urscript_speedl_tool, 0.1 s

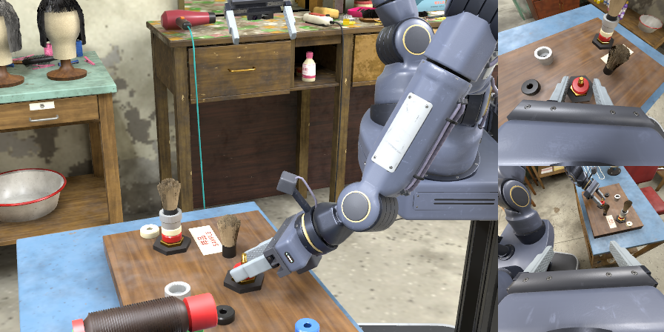R 31 255 1311, 19 63 -75, -98 4 -22, 110. L -6 523 850, -76 59 29, 36 0 93, 46. Base. Camera 587, 0 39 92, 100 0 0

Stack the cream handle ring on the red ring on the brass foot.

speedl(in_tool([0.000, 0.000, 0.000, 0.00, 0.00, 0.00]), a=5) # right
rq_move(0) # right
speedl(in_tool([0.134, 0.008, -0.082, 0.12, -0.02, -0.07]), a=5) # left
rq_move(147) # left
set_base([0.000, 0.000, 0.00])
